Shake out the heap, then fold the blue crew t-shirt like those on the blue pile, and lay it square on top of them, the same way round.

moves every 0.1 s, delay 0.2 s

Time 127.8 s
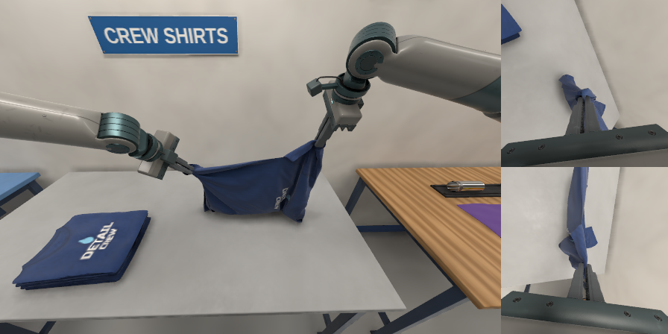C536 R555562373500591542503458591006e628522307 L445591374523579557528438573004e366505289 E500535

R500499521 L500499521 B482500500
R500499521 L500499521 B482500500
R500499521 L500499522 B482500500
R501499522 L500498522 B482500500
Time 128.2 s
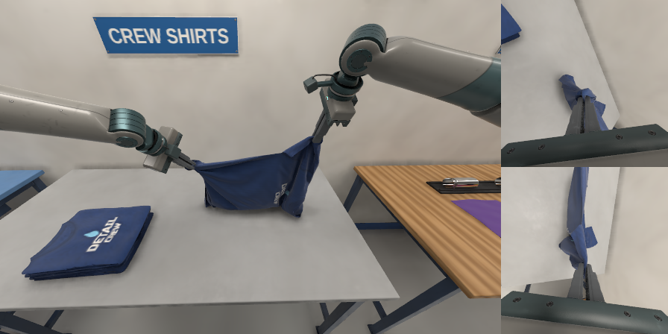C536 R555562380500591542503458591006e626523310 L445590381523579557528438573004e369505293 E500535

R500498522e490500508 L500498522 B482500500
R500499521e490500508 L500499521 B483500501
R500499520e490500508 L500499520 B483500501
R500499520 L500499520 B483500500
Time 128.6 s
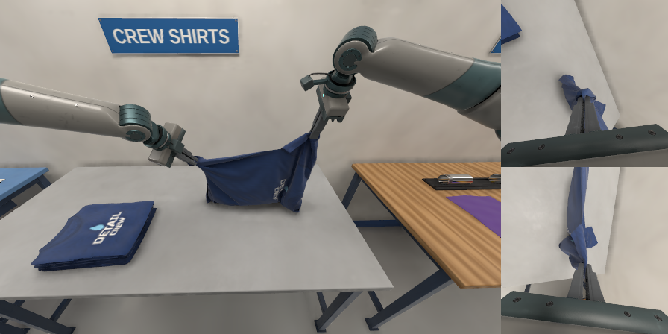C536 R555562387500591542503458591006e623523312 L445590389523579557529438573004e372505296 E500535

R500499519 L500499519 B484500500
R501498518 L500499518 B485500500
R501499518 L500499518 B486500500
R500499517 L500499517 B486500500
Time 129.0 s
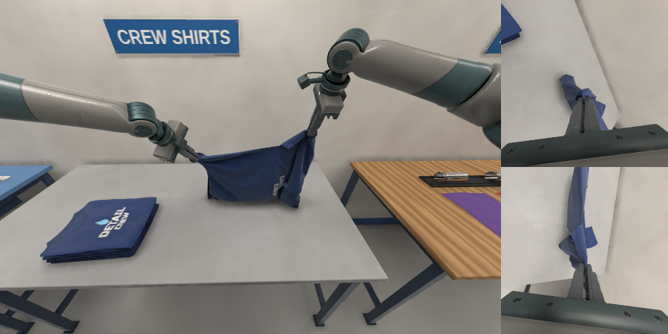C536 R555563394500591542503458591006e620524315 L445591395523579557528438573004e374506300 E500535

R500498515 L500498515 B487500500
R500498513 L500499513 B488500500
R500498512 L500498512 B490500500
R500499511 L500499511 B491500500
